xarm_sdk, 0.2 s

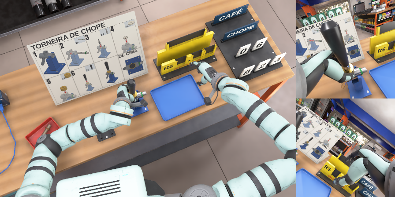R 526 -287 1079, 26 32 -91, 87 32 36, 40, tips 12 3 104, 13 76 105, 5 36 62. L 489 -52 997, 22 -42 -88, -89 -46 0, 28, tips 15 -20 104, 17 -60 105, 3 -60 105. Base. Camera 18 -85 2197, 35 -2 -94, -5 -100 0
right.set_servo_cartesian([526.5, -286.9, 1078.8, 158.1, -11.5, 114.6])
right.set_gripper_position(425)
right.move_thumb(12.4, 2.9, 104.2)
right.move_index(12.7, 75.6, 105.5)
right.move_middle(4.7, 36.1, 62.4)
left.set_servo_cartesian([488.6, -52.0, 996.7, -179.8, -28.4, -62.4])
left.set_gripper_position(293)
left.move_thumb(14.8, -19.6, 104.5)
left.move_index(17.5, -59.7, 105.2)
left.move_middle(3.2, -60.5, 104.8)
base.move(0.0, 0.0, 0.0)

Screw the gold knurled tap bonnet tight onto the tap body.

right.set_servo_cartesian([526.5, -286.7, 1078.7, 158.2, -11.4, 114.6])
right.move_thumb(12.5, 3.0, 104.2)
right.move_index(12.7, 75.9, 105.5)
right.move_middle(5.2, 36.2, 62.0)
left.set_servo_cartesian([488.5, -50.4, 995.1, -180.4, -28.2, -91.1])
left.set_gripper_position(135)
left.move_thumb(13.4, -33.3, 101.6)
left.move_index(17.5, -51.0, 103.2)
left.move_middle(3.1, -56.9, 103.4)
base.move(0.1, 0.1, 0.0)
